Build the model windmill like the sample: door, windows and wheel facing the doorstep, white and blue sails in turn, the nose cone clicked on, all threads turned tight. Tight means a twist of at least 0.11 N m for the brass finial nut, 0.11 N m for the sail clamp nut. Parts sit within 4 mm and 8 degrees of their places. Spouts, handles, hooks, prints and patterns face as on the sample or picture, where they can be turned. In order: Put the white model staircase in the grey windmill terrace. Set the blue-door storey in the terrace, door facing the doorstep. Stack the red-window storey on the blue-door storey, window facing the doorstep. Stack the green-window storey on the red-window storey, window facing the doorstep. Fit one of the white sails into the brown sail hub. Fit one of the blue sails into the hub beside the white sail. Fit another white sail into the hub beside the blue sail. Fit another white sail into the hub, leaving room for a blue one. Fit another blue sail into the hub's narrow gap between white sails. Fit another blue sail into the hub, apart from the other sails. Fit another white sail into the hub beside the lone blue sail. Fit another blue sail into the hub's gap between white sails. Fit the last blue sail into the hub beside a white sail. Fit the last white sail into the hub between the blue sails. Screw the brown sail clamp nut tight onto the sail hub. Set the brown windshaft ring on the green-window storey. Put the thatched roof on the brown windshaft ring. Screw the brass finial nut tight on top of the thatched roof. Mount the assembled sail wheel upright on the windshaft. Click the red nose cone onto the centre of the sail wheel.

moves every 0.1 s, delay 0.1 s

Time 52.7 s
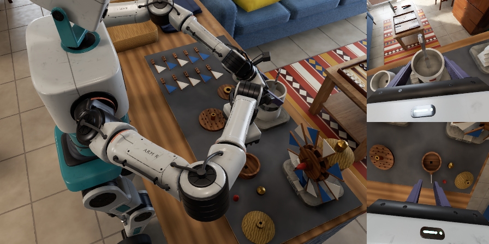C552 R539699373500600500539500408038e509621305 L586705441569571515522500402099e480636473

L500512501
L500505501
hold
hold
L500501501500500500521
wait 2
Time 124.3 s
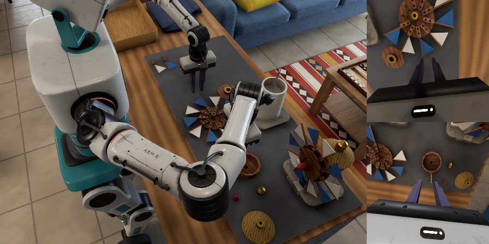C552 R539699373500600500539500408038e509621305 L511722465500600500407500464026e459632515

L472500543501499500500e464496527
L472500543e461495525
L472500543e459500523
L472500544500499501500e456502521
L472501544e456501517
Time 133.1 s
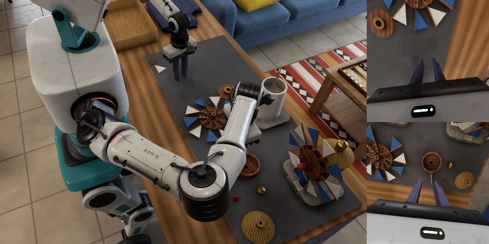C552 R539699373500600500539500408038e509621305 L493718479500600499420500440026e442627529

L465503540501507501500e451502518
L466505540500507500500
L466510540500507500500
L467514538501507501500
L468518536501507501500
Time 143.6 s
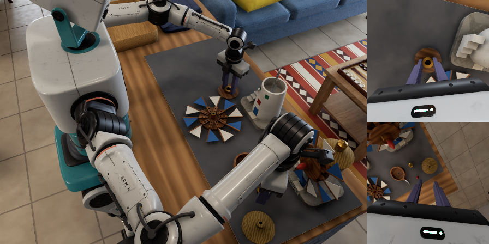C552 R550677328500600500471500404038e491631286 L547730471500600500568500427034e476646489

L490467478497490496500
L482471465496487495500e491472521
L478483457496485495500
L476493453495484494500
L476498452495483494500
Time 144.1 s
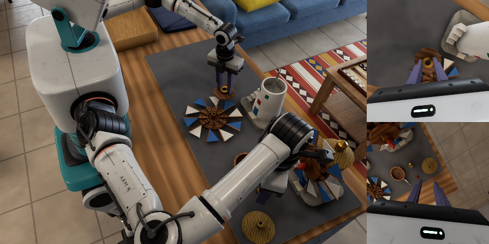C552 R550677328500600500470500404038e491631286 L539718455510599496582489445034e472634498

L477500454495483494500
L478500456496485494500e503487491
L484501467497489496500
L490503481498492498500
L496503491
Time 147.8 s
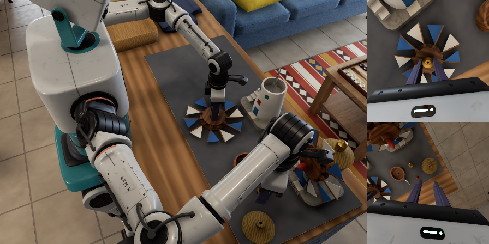C552 R550677328500600500471500404038e491631286 L529725431500600500487500401034e478639484

L500502500500554500500
L500502500500554500500
L500502500500554500500e501502499
L500502500500554500500
L500502500500554500500
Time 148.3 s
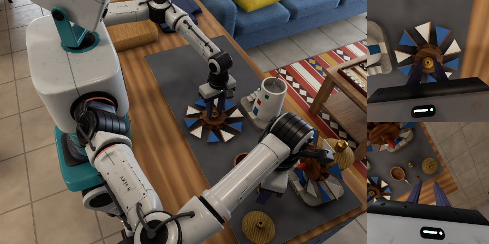C552 R550677328500600500470500404038e491631286 L529725431500600500408500461034e478640484

L500502500500554500500e500503500
L500502500500554499500
L500502500500554499500
L500502500500554500500e500502500
Re499497500 L500502500500554500500
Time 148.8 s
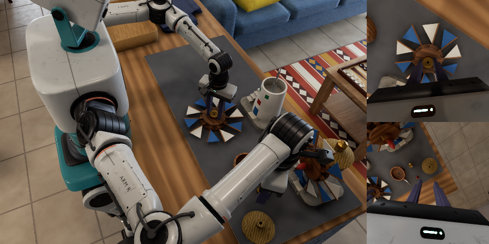C552 R550677328500600500470500404038e491631286 L529725431500600500419500559034e478642484

L500502500500555499500
L500502500500554499500
L500502500500554500500e500503500
L500502500500552500500
L500501500500544499500
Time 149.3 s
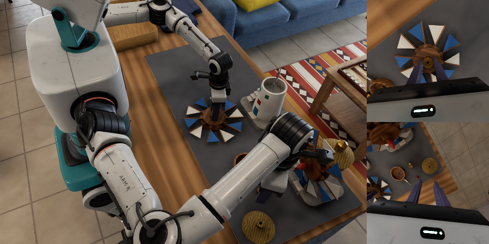C552 R550677328500600500471500404038e491630286 L529725431500600500510500599034e478643484

L500501501500534500518e501499499
L500500501500519500500
L500500500500506500500
L500500500500501500500
hold
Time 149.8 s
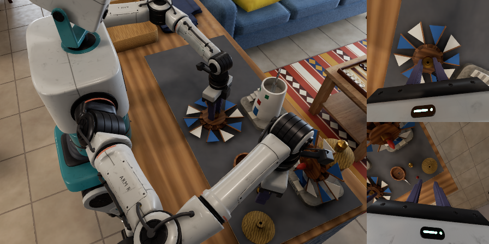C552 R550677328500600500471500404038e491630286 L529725431500600500558500581043e478643484

hold
hold
hold
L500498500500486500500
L500497500500470500500
L500498500500458500500
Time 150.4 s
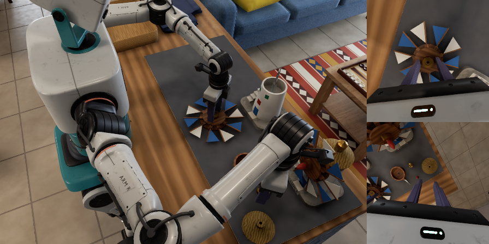C552 R550677328500600500471500404038e491630286 L529725431500600500545500589052e478643484

L500500500500450500500e499497501
L500500500500447500500
Re500500500 L500500500500446500500e500497499
L500501500500445500500
L500500500500445500500
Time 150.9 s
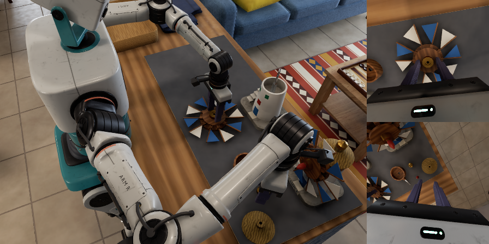C552 R550677328500600500471500404038e491630286 L529725431500600500452500587052e478642484

L500500500500446500500e501496499
L500500500500446500500
L500499499500445500500
L500500500500445500500e500498500
L500500500500446500500
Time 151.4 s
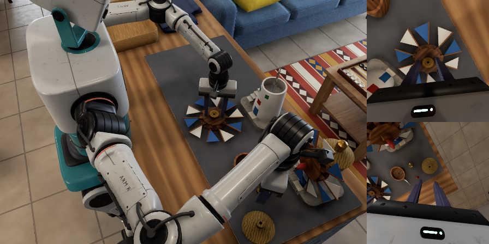C552 R550677328500600500470500404038e491630286 L529725431500600500400500501052e478641484

L500500500500446500500e501497499
L500501500500445501500
Re500501500 L500500500500445500500e500496498
L499500500500446500500
L500499500500446500500e500496499
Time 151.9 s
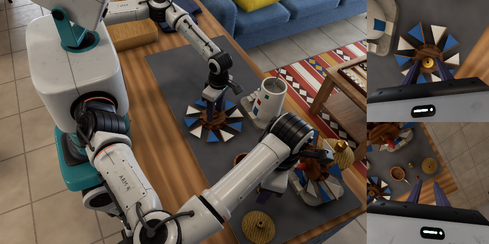C552 R550677328500600500470500404038e491630286 L529725431500600500449501414052e478639484

L500500500500445500500
L500500500500446500500e500496499
L500500500499446500500
L500500500499447500500e500496500
L500502500500455500500
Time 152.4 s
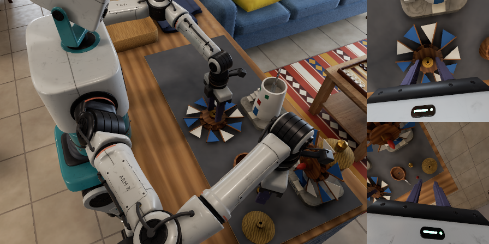C552 R550677328500600500470500404038e491630286 L529725431500600500549500413052e478637483

L500502500500465500460
L500501500500480500460
L500500500500494500460
hold
L500500500500500500460
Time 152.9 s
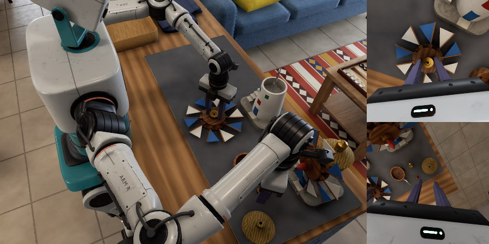C552 R550677328500600500471500404038e491630286 L529725431500600500581500442034e478637483

L500500500500500500490
L500500500500500500490
L500500500500501500490
hold
L500500500500500500500
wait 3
L500502500500514500500
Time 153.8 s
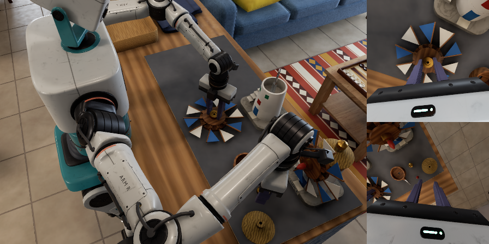C552 R550677328500600500470500404038e491630286 L529725431500600500581500441034e478637483

L500503500500529500500e500502500
L500503500500542500500
L500503500500551500500
L500503500500554500500e500502500
L500503500500555500500
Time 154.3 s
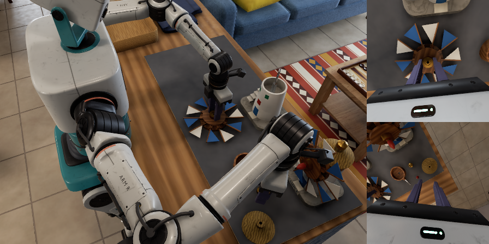C552 R550677328500600500471500404038e491630286 L529725431500600500534500406034e478638483

L500503500500555500500
L500503500500555500500
L500503500500555500500e501503500
L500503500500555500500
L500503500500556500500
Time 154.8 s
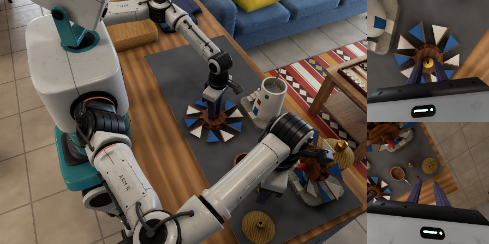C552 R550677328500600500471500404038e491630286 L529725431500600500444500417034e478640484

L500503500500556500500e501502499
L500503500500555500500
L500503500500555500500
L500503500500555500500e500503500
L500503500500555500500
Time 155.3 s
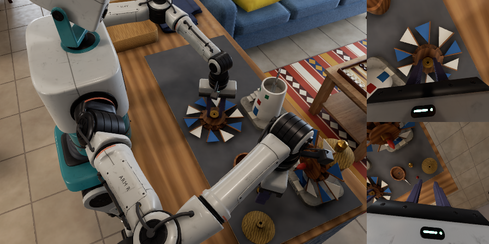C552 R550677328500600500470500404038e491630286 L529725431500600500402500519034e478641484

L500503500500555500500
L500503500500555500500e500501500
L500503500500555500500
L500503500500555500500
L500503500500555500500e500502500
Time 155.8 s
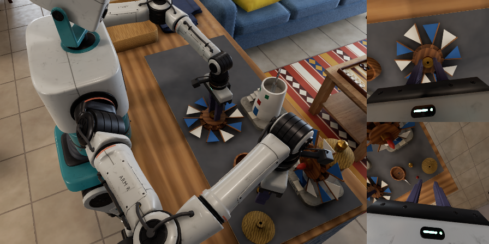C552 R550677328500600500470500404038e491630286 L529725431500600500467500595034e478642484

L500503500500554500500
L500502500500546500500
L500501500500535500518
L500501500500520500500
L500501500500507500500
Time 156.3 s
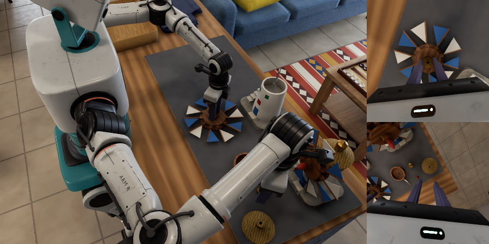C552 R550677328500600500471500404038e491630286 L529726431500600500554500584034e478643484

hold
hold
hold
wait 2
L500498500500486500500e500495500
L500497500500470500500
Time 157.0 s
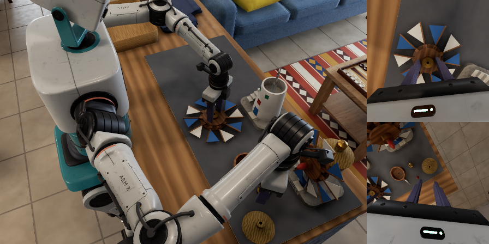C552 R550677328500600500470500404038e491630286 L529726431500600500556500583052e478643484

L500498500500458500500
L500500500500450500500e500499500
L500500500500447500500
L500500500500446500500e500498500
L500500500500445500500
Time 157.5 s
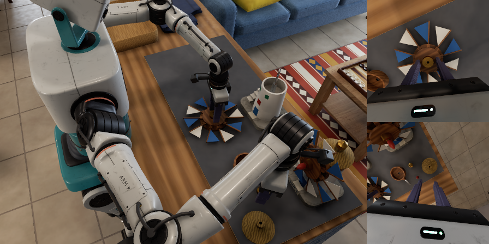C552 R550677328500600500470500404038e491630286 L529725431500600500472500596052e478642484

L500500500500445500500e500495500
L500500500500446500500
L500500500500446500500
L499500500500445500500e501498500
L500500500500445500500
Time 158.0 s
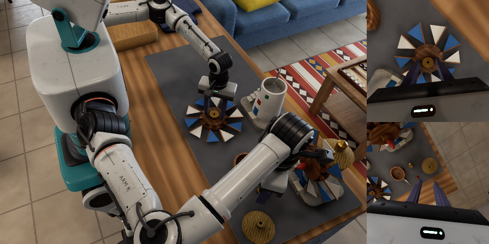C552 R550677328500600500470500404038e491630286 L529725431500600500403500523052e478641484

L500500500500446500500
L500501500500446501500e501497499
L500500500500445501500
L500500499500445500500
Re499500500 L500500500500446500500e500496499
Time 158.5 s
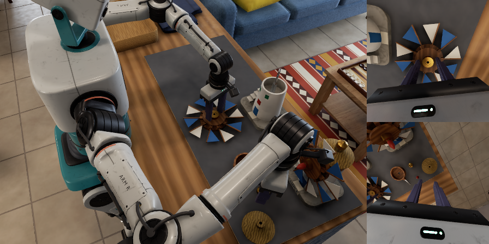C552 R550677328500600500470500404038e491630286 L529725431500600500432500426052e478639484

L500500500500446500500
L500499500500445500500
L500500500500445500500e500495499
Re501502500 L500500500500446500500
L500500500500447500500
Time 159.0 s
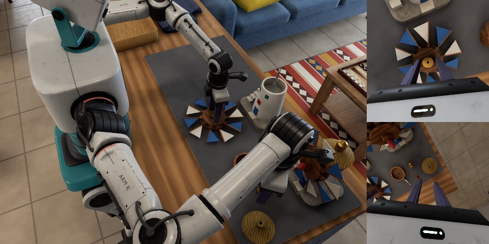C552 R550676328500600500471500404038e491629286 L529725431500600500530500405052e478638483

L500501500500455500500
L500502500500466500460
L500502500500481500460e499497500
L500501500500494500460
L500500500500499500500
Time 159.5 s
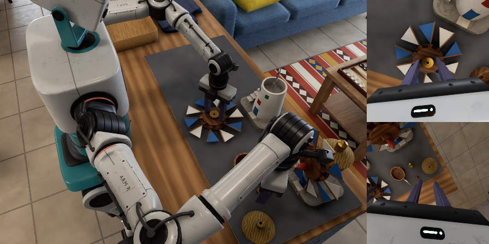C552 R550677328500600500470500404038e491630286 L529726431500600500581500441052e478637482

L500500500500500500460
L500500500500500500465
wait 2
L500501500500514500500
L500502500500530500500
L500503500500542500500
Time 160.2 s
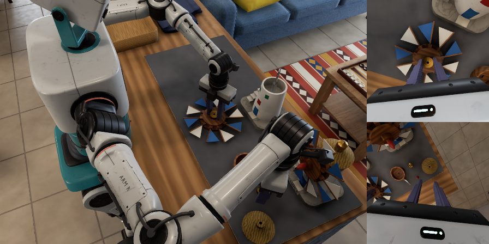C552 R550677328500600500470500404038e491630286 L529726431500600500576500434034e478637482

L500503500500550500500e499503502
L500503500500554500500
L500503500500555500500
L500503500500555500500e500503500
L500503500500555500500
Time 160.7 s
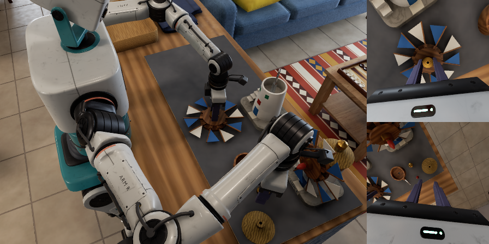C552 R550677328500600500471500404038e491630286 L529726431500600500492500400034e478639483

L500503500500555500500
L500503500500555500500e501504500
L500503500500555500500
L500503500500555500500
L500503500500555500500e501502499
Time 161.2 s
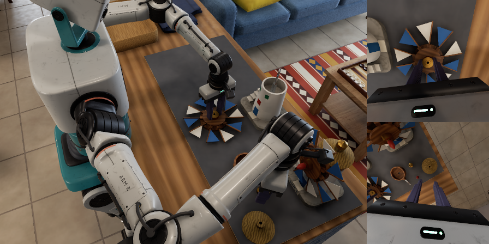C552 R550677328500600500471500404038e491630286 L529726431500600500410500457034e478640484

L500503500500555500500
L500503500500555500500
L500503500500555500500e500502500
L500503500500555500500
L499503500500555500500
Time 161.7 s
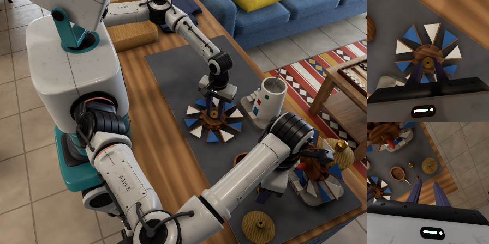C552 R550676328500600500471500404038e491630286 L529726431500600500418500557034e478641484

L499503500500555500500e501502499
L499503500500555500500
L499503500500555500500
L499502500500553500500e500501500
L499502500500545500500
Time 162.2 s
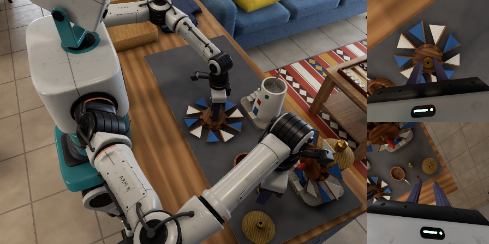C552 R550677328500600500470500404038e491630286 L529726431500600500509500600034e478643484

L499501500500535500518
L500501500500520500500
hold
hold
hold
